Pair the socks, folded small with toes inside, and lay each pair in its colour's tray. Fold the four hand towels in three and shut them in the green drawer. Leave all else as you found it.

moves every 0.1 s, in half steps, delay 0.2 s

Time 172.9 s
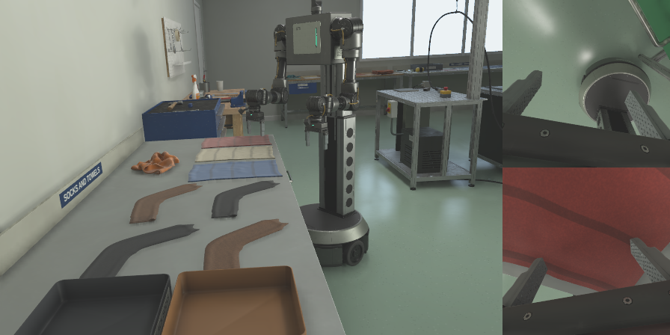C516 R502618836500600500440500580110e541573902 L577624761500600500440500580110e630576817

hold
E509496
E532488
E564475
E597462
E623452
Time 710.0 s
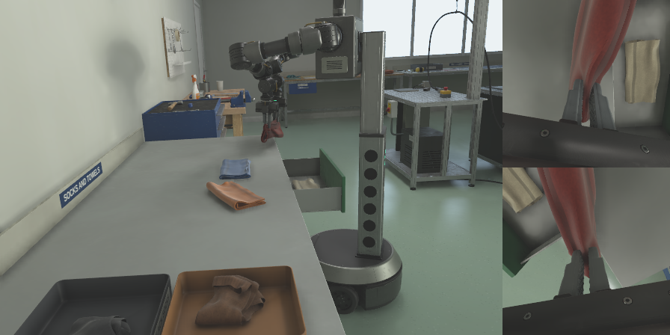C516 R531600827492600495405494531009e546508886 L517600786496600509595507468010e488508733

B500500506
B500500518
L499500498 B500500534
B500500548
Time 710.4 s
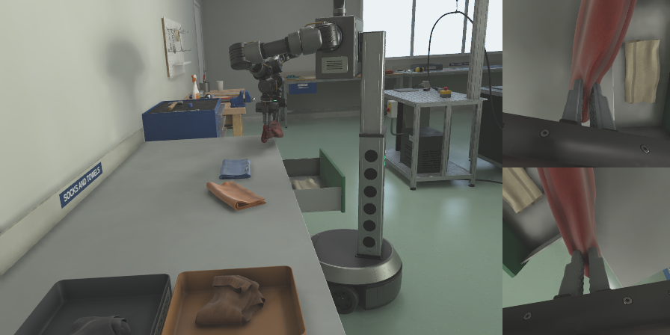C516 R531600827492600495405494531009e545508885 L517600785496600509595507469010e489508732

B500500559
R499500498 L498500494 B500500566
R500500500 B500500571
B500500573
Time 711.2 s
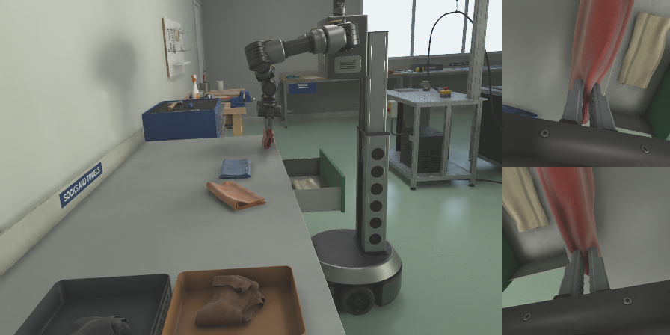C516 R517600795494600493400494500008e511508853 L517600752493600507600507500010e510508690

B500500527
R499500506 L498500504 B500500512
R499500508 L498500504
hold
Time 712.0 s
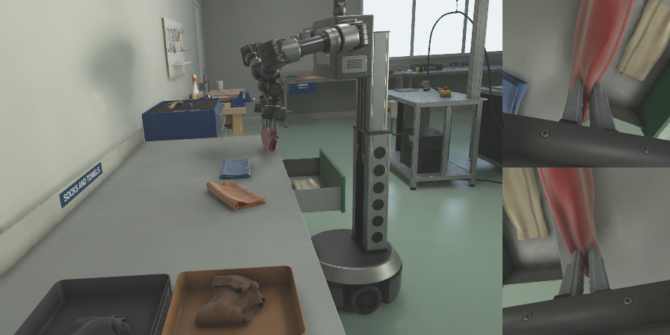C516 R514600779495600492401494484008e501508838 L522600736492600506599507515010e521508676

R557500509500508500500e498496484 L541500509500508500500
R575500514500508500500e498490469 L555500513500508500500
R573500512500508500500e498494466 L555500513502508500500
R569502509500508500500e500508468 L555502511502508500500
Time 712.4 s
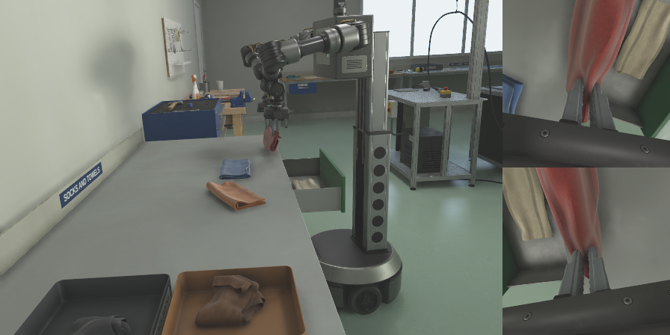C516 R520600780495600492401494487008e501509837 L525600737492599507599507512010e521509677

R566504506500508500500e503512460 L551502509500508500500e490498527
R564504506498508500500e503496444 L552504507500508500500e490488533
R562506506500508500500e505492434 L552504505500510500500e490494531
R560510504500506500500e508508439 L556508503e494510529
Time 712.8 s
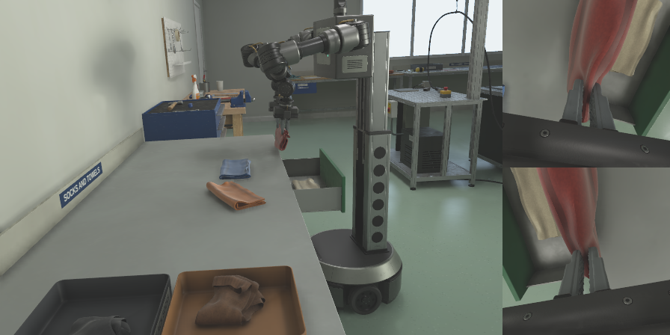C516 R532600782494599492401493493008e501509830 L535600739492599508599507507010e520510681

R558518502500504498500e513528447 L554516501500504498500e501526526
R556530501 L552530501e503540525
R554540501500500498500 L552542503500500498500
R552550503500500498500 L554548503500500498500
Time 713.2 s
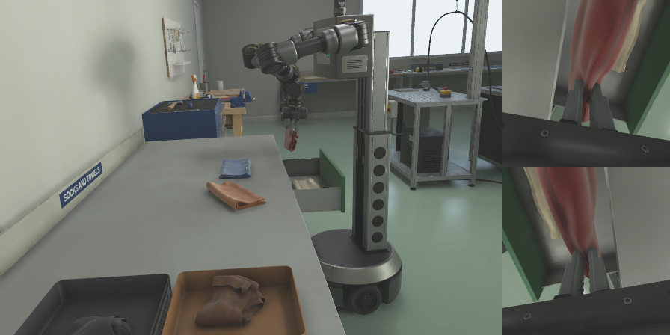C516 R546602782493599491400493498008e502511818 L547602739493599508600507503010e519512687

R546550502500500498500 L550548502500502498500
R530532502 L532532500
R512512502 L514514500
hold
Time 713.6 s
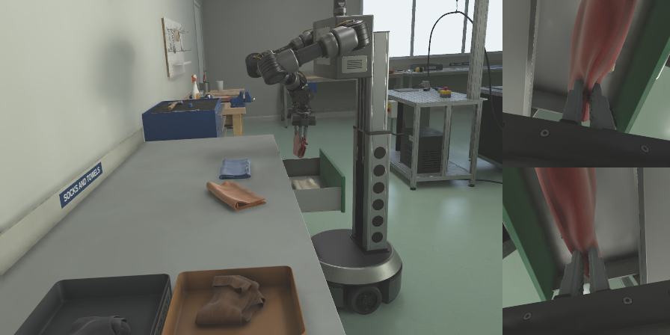C516 R556611783495599491400494497008e507523811 L557610740494599509600506503010e522523692

hold
hold
hold
hold
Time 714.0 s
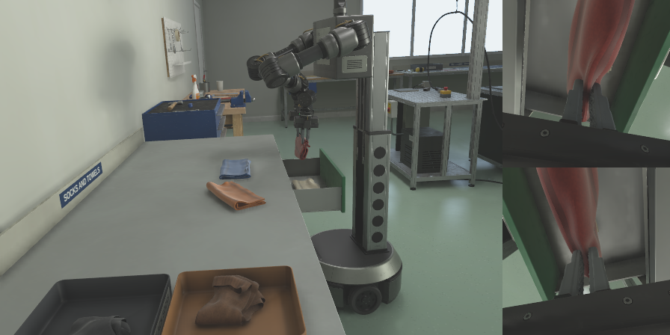C516 R558613783495599491400495497008e508525810 L559613740494599509600505502010e522526692

hold
hold
R500500500
hold
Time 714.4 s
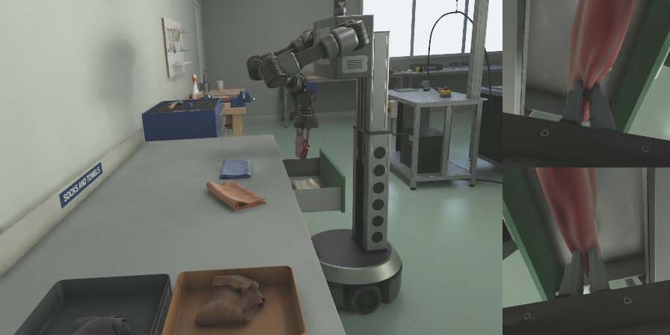C516 R558613783495599491400495497008e508525810 L559613740494599509600505502010e522526692

hold
hold
hold
hold
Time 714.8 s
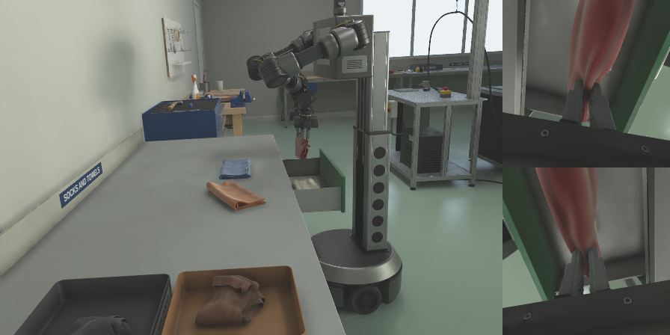C516 R558613783495599491400495497008e508525810 L559613740494599509600505502010e522526692

hold
R496520499502502502500 L496520499500500502500
R490540499501502506500 L490540499499500506500
R488552500501500508500 L488552498499500508500
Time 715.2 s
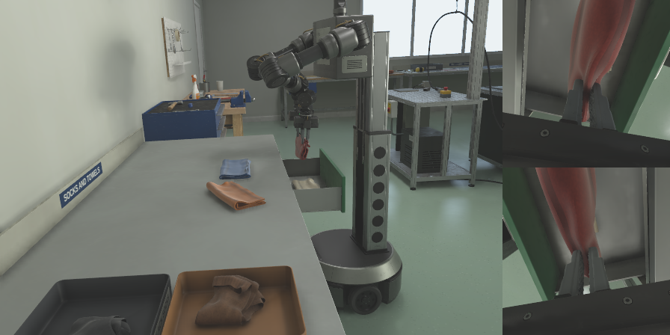C516 R558613783495599491400495497008e508525810 L559613740494599509600505502010e522526692

R488550500501500510500 L488550498499500510500
R490548501501500510500 L490548501497500510500
R490546501501500508500 L490546501497500510500
R490546503501502508500 L490544501499502510500
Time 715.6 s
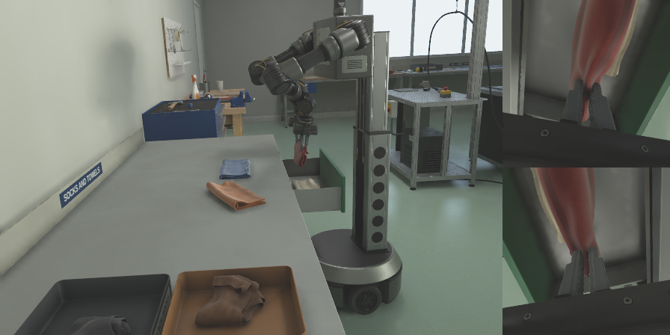C516 R556623783490599492401490498008e510532812 L557623740490599508599510503010e526533690

R490544501501502510500 L490542499499500510500
R490542499501500510500 L490542499499500510500e531544478
R490540499501500508500e521542523 L490542499499500508500
R490540499501500508500e525552538 L490542497499500508500
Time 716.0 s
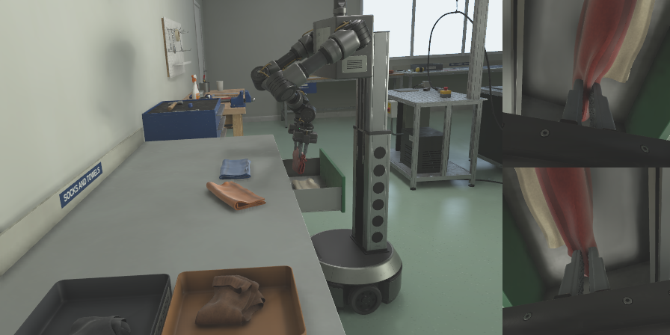C516 R554632783484598493401484498008e514539814 L555632740484598506599516502010e530540689

R492540501501500510500e530554536 L490538501499500510500
R492538501501500510500e530546534 L492536501499500510500e526532487
R492538501501500508500e528542534 L494536501499500510500e533536480
R494536499e524536535 L492536497
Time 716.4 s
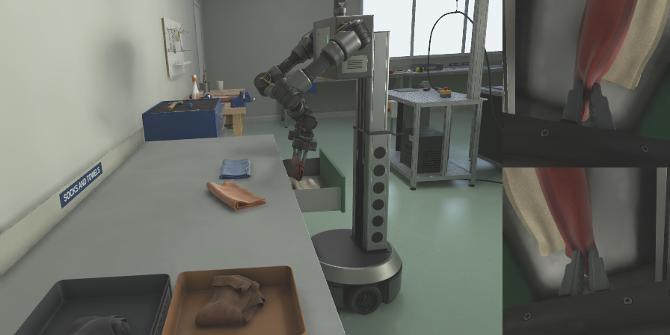C516 R552640782478597494402478498008e518549819 L553640740478598505598521502010e535547687

R494534499e520528533 L492534499499500504500
R494534501500502502500e513518522 L494534501e517516494
R494532501e509510509 L494532501e524522489
R496530499e509510505 L496530499498500502500e521520493
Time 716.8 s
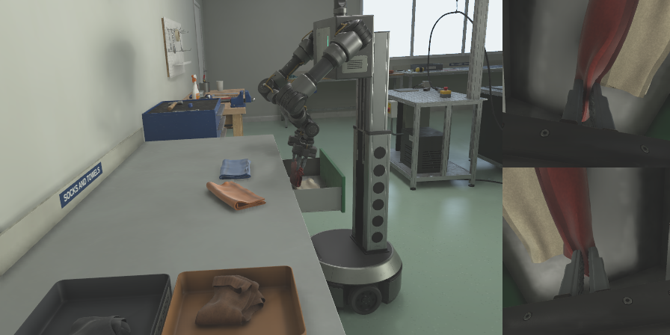C516 R551648782475597495403475498008e523556826 L552648739474597504597525502010e539553684

R498530498502500500500e511512507 L498528498e512514504
R506528501502500498500e517518512 L506528499498500498500e509510509
R516526502503500494500e517518508 L516528502499500494500e509512509
R526526503501500492500 L526526503499500494500
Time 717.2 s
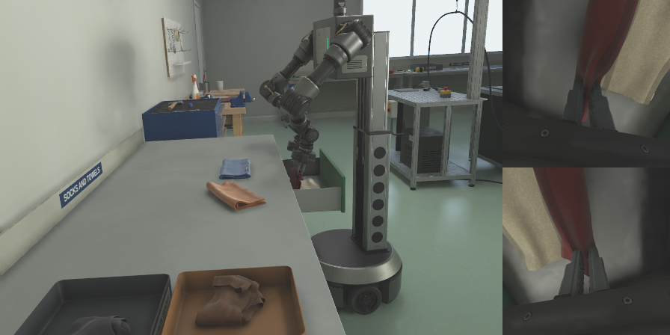C516 R550655782474597496403474498008e526558828 L551655739474597503597526502010e543556683

R534526500501500492500 L534524500499500494500e524524501
R538526499501500494500 L538524499499500492500e533530492
R538524499501500494500 L536526499499498492500
R536524501501500490500e522520505 L536526501499498492500
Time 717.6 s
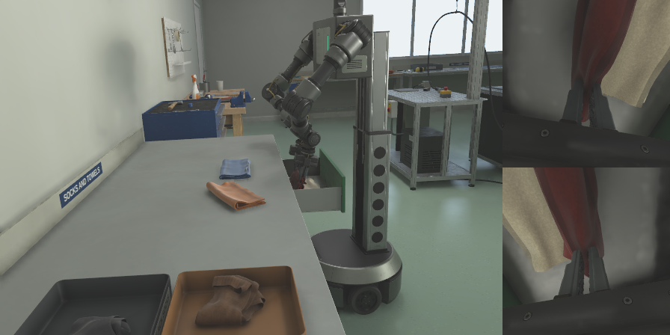C516 R554660783479598497402479498008e529562828 L555660740479598502598521502010e546560685

R534524502502500486500e524522513 L534524502500500488500
R530526504502502486500e523518511 L532524502498500486500
R530524502502502486500 L530524502498500486500
R532524500502500484500 L532524500498500486500
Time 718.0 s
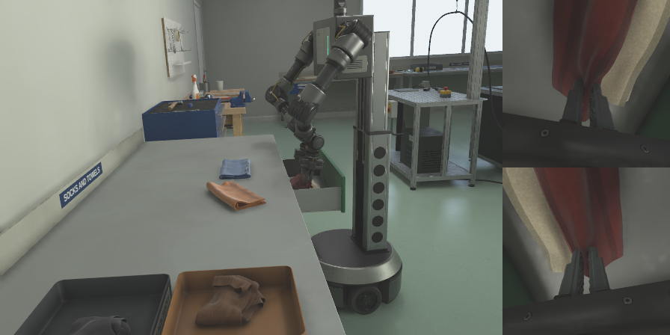C516 R562665783485599498401485498008e534566829 L563665740485599501599515503010e551564685

R528522500502500486500 L528522500500500486500
R518514500501500490500 L520514501499500490500
R508506501
L500500500500500498500
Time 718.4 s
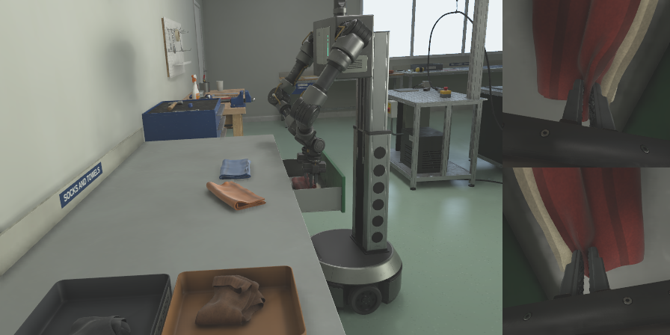C516 R568670783495600500400495498008e537568829 L569670740495600500600505502010e554567687

hold
hold
R504500501500500500510 L504502499500500500510
R508502501500500498511 L508502499500500498500
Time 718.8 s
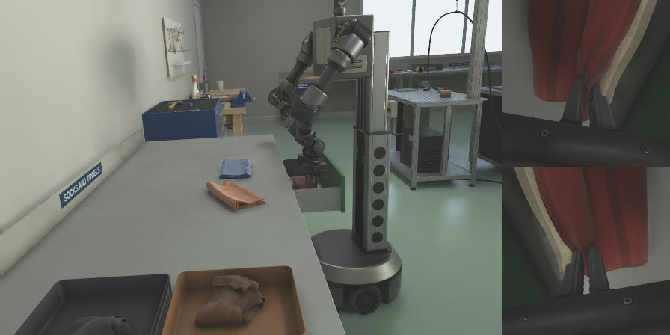C516 R569671783496600500400496498008e537569829 L570671740497600500600503502010e554567687

R510502501 L510502501
R508502501500498498510 L508502501500500498509
R508500501500498498500 L508502501500500498500
R508500501500500498509 L508502499500498498509
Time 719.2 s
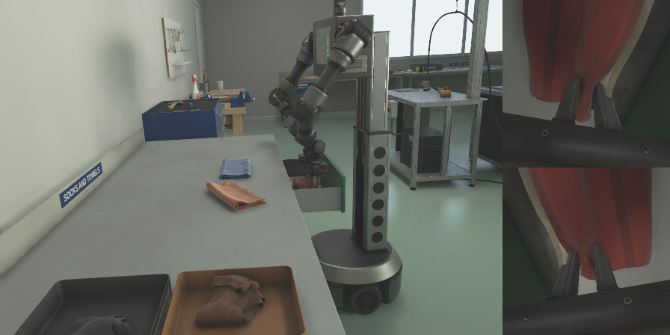C516 R570671783497600500400497498019e538569829 L571671740497600500600503502020e555568687

R508502501500500498500 L510502499500498498500
R510502501500500498510 L510502499498500498510
R510502501500500498500 L508502501
R508500499500500498500 L508500501500500498500
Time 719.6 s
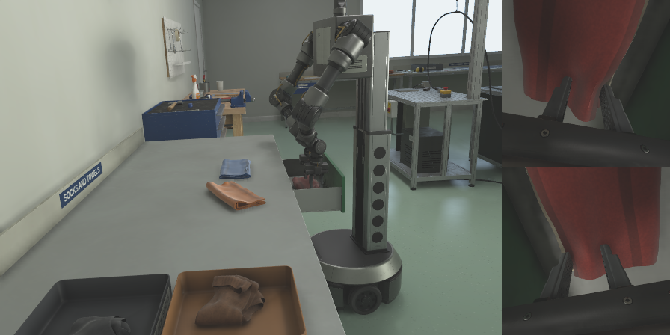C516 R571672783499600500400499497038e539570829 L573672740499600500600501503038e555568687

hold
R502500500
hold
hold
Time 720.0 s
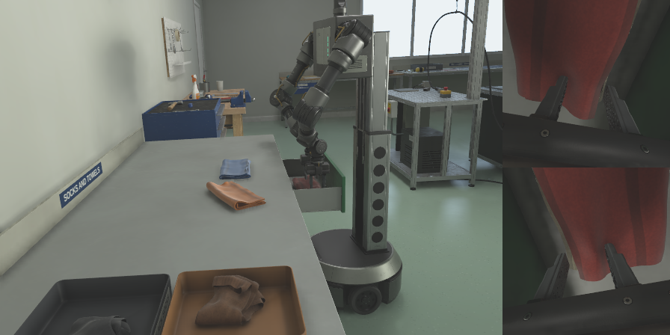C516 R573672783500600500400500497048e539570829 L574672740500600500600500503048e556569687

hold
R500492500 L498492500
R500482500500500502500 L498482502
R498472498 L498472502500502502500
R496464499500502502500 L498464500e485488492
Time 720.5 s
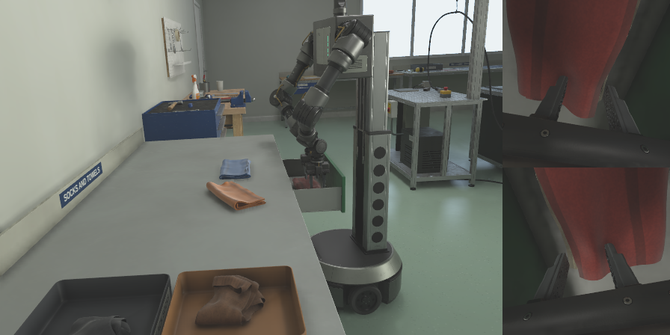C516 R573671783500600500400500497048e539570829 L574671740500600500600500503048e556568687

R492452503498502502500e478484511 L492452497504500502500e480480481
R489440507494500503500e471478520 L489438494506500503500
R484424512494498503500e466472528 L483422488506500503500
R482420518494500501500e466470530 L482420482506500503500
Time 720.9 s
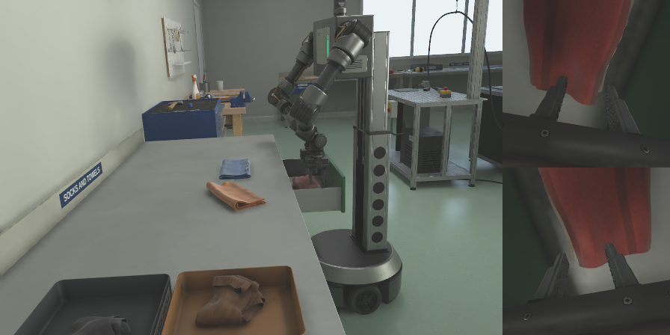C516 R572664784498600499400498498048e536568831 L573664740499600501600501502048e553566685

R486444512496500501500 L486444486
R493478505 L497478494502500500500
L500498500
hold
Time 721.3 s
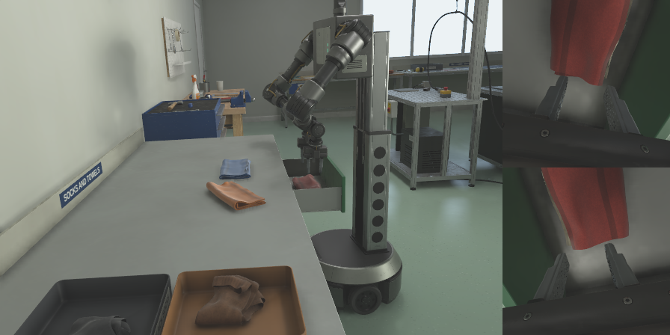C516 R569649786497600494400496498048e530563836 L570649737497600505600503502048e548559678

hold
R498474502498500500500 L498474500502500500500
R492448503496500499500 L492446497504500501500
R484432502496500499500e465464489 L484432498504500501500
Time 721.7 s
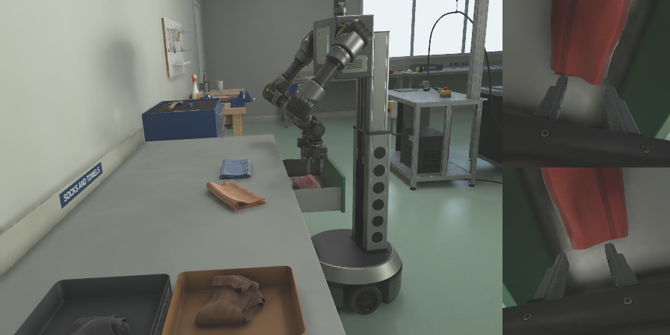C516 R569649786496600495400496498048e530563836 L570649737497600505600503502048e548559677

R480434501496500499500e451448473 L480432497504500501500
R476434501496500499500e444436466 L476432499504500501500
R472432500496500499500e439422460 L472430498504500501500e446440509
R464426499500500500500e435400445 L466426500e428416527
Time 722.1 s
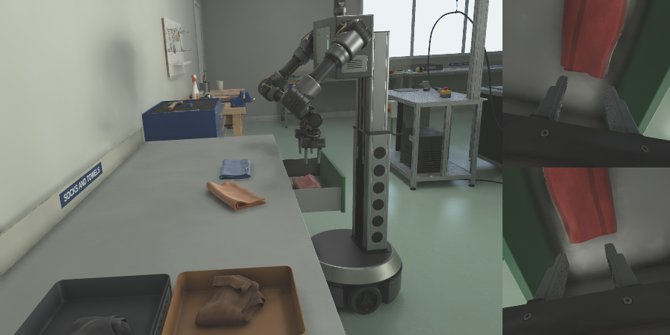C516 R566636786497600491400496498048e524556834 L567635737496600509600504503048e544554676

R456420498e439392444 L458422501498500500500e420392540
R446416499504500501500e442376450 L446416499496500499500e428384539
R440418498504500501500e451380473 L438418498494500501500e438376530
R432428497504500502500 L432428499e456390514
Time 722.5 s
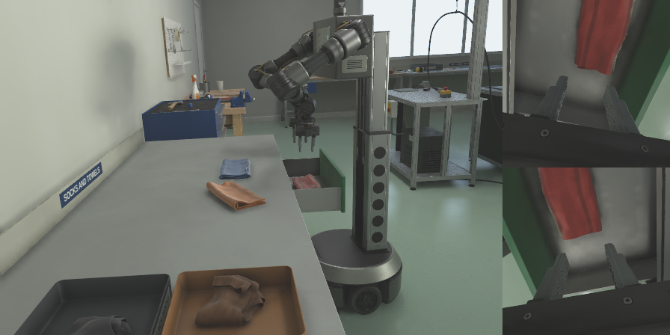C516 R558620786496599490400496498048e511537825 L559620737495599510600504503048e531538680

R430442497504500501500 L430442499496500501500e474416497
R428462499504500501500 L430462499496500499500e488442484
R426474498504500501500 L426474498e494452483
R424484498504500501500 L422484498498500500500e498466484
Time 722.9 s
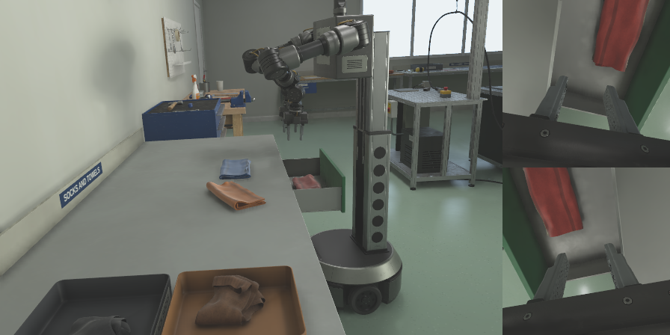C516 R544606786495600493400495498048e503516824 L545606736494600507600505503048e521516683

R418488495504500501500 L420486498496500499500
R416492497 L416490497
R420494498502500500500 L418494497498500502500
R448496499 L448498499498500502500
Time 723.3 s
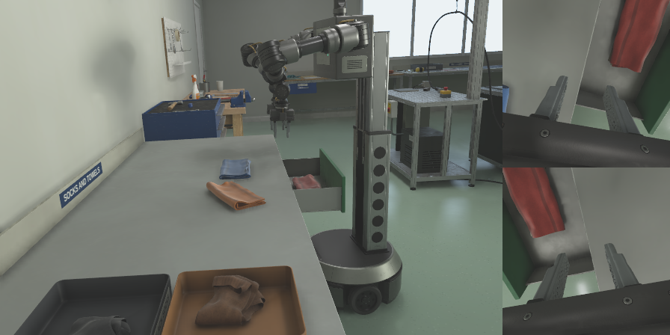C516 R528603785495600496400495497048e500508833 L529603736495600504600505502048e520509680

R478498499 L480498499
hold
hold
hold
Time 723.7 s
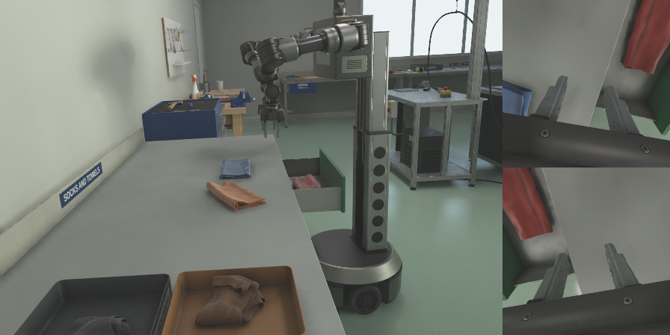C516 R519603785495600496400495497048e500505837 L520602736495600503600505502048e520506679

hold
B500500501
B500500510
B500500525
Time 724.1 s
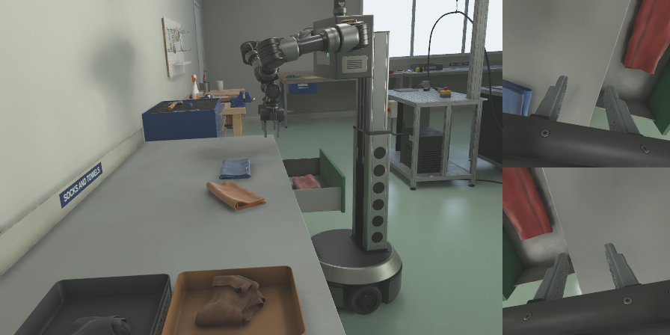C516 R519603785495600496400495497048e500505837 L520602736495600503600505502048e520506679

B500500542
R501498494 B500500555
L501500494 B500500563
B500500566
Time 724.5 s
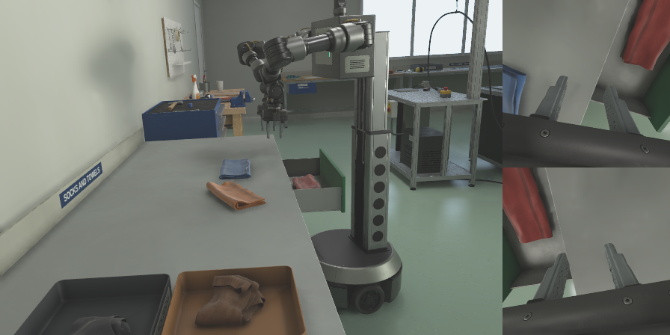C516 R518603777495600496401495489048e496505829 L524602727494600502599505511048e526506673

B500500564
L501500503 B500500555
B500500542
B500500526
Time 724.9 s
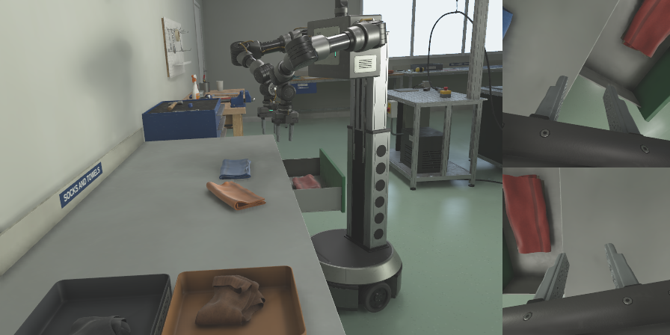C516 R519603756496600495405495470048e487505804 L534602709494600501595505530048e547506656

L498500504
R499500506
hold
R499500502
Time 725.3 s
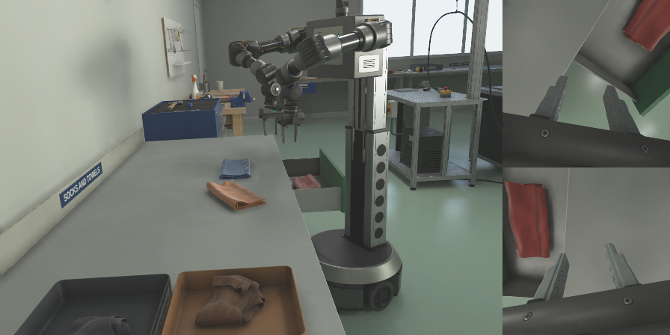C516 R520602749497600495407495463048e485505792 L538603703494600501593505536048e557506650

hold
L501500498
hold
hold
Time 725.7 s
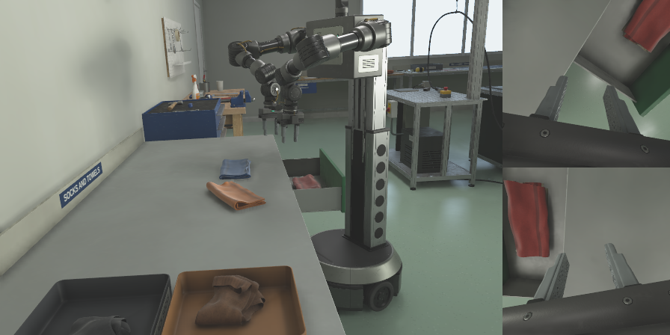C516 R520603750497600495407495464048e485505793 L538602704494600501593505536048e557506651

hold
B506500500
B517500500
B527500500
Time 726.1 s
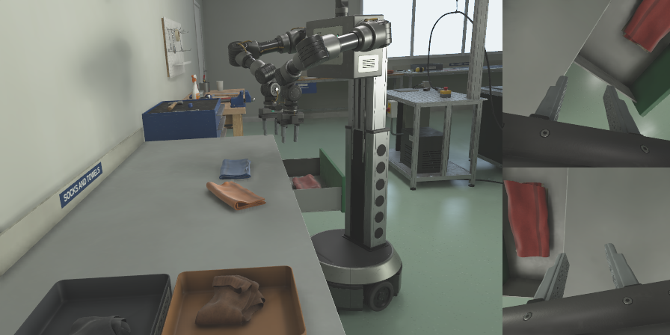C516 R520603750497600495407495464048e485505793 L538602704494600501593505536048e557506651

B526500500
B514500500
hold
hold
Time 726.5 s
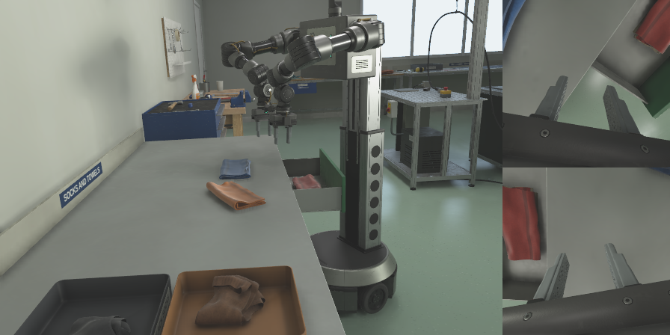C516 R510603745497600495407496464048e477505788 L528603699494600501593505536048e549506647

hold
hold
hold
hold
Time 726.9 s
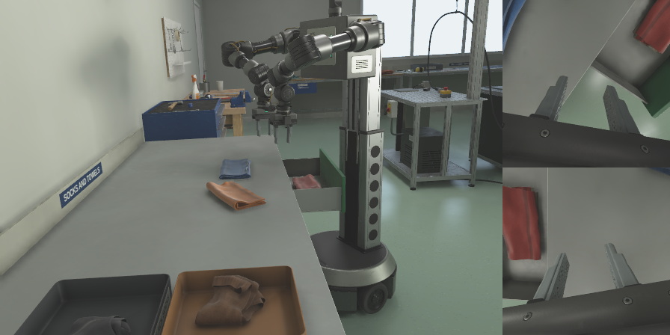C516 R512602746496600495407494464048e476505788 L530602700493600501593506536048e548506646

hold
hold
hold
hold
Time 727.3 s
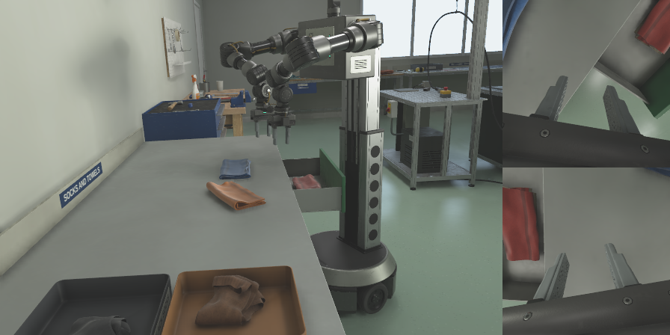C516 R510603745497600495407495464048e476505788 L528603699494600501593505536048e548506646

R493502465500506500500 L475502460500506500500
R482504430500512500500 L449504420500512500500
R480504413502514501500 L439504401500514500500
R481504418502514501500 L446506409500514500500
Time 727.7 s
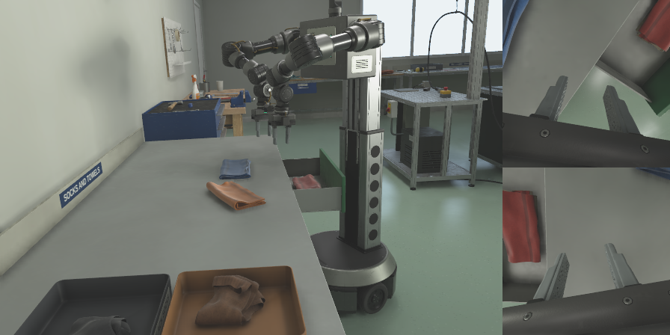C516 R510603742496600495406495466048e476505787 L526602695494600501594505534048e549506645

R481506427500516500500 L447506423500516500500
R474508437500516500497 L444506433499516502500e503492495
R469510441500514500500 L442510443497514501500e495492504
R467512442499514502497 L442514447497514501500e489500512
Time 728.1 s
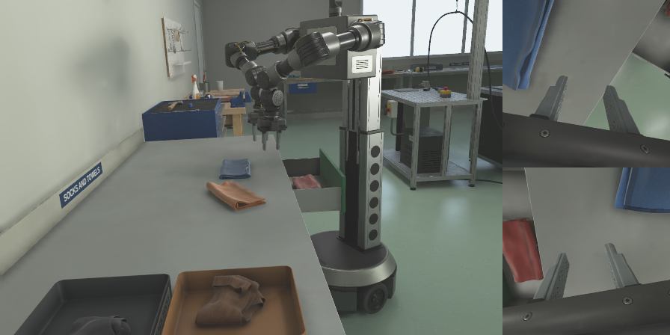C516 R506604725496600497403495476048e481506776 L515604677495600502597505523048e554504638

R468516448499516502500 L445516454500514500500e483502520
R467516454500516500500 L447516459500514500497e483504525
R466518462500514500500 L447516468499514502500
R462520469499514502500 L448520478497516501500
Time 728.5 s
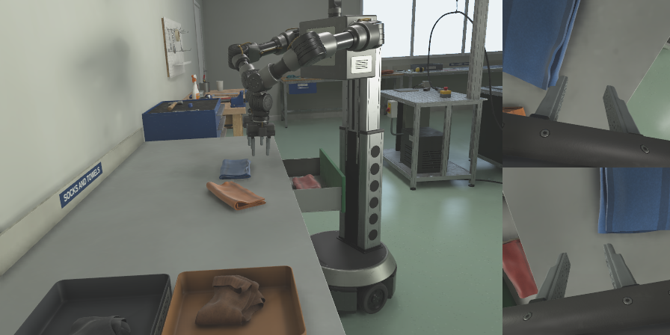C516 R499607714495600497401495487045e485508768 L503607667495600502599505513048e552504640

R459522474499516502500 L446522486497516501500
R460526477500514500500 L446528492499514502500
R455538482502508501500 L449540499497508501500
R456548489504504502500 L454548506
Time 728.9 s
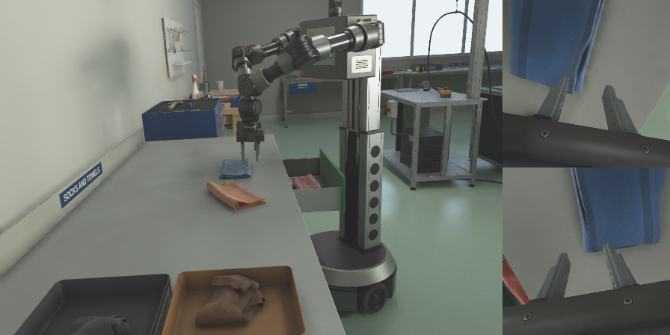C516 R492611708495600498400495497045e489512763 L492611662495600502600505502045e547507648

R471536496 L470536507497500501500
R487514498
hold
hold
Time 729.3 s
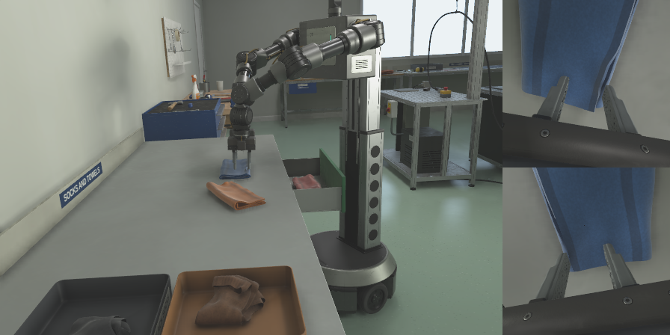C516 R485618706495600500400495500045e495518758 L485618663495600501600505500045e541516662

hold
hold
R497500501
R497500501
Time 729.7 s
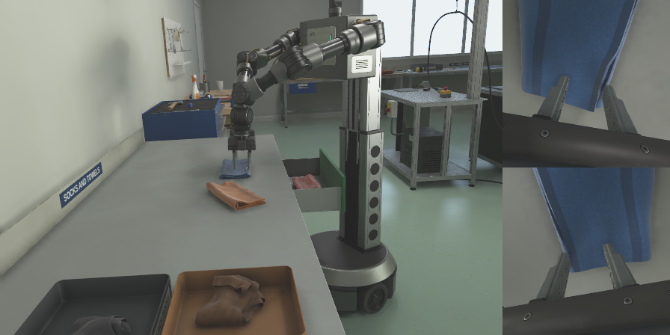C516 R485618706494600500400494500045e495518758 L485619663495600500600505500045e541516662

hold
R500500500
hold
hold
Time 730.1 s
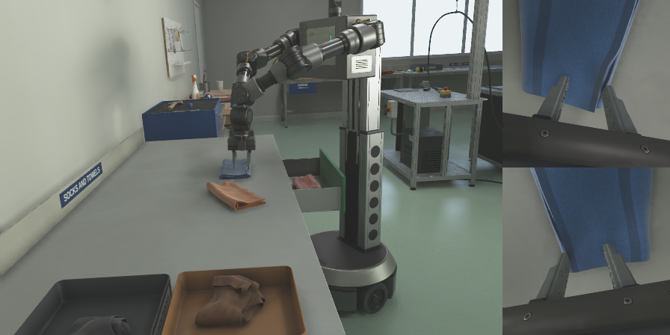C516 R484618706495600500400495500045e495518758 L484619663495600500600505500045e541516662

R503508499 L500508500
R504516497 L501516498
R505522498 L503520499498500499500
R503520499501498498500 L502520496
R503514499
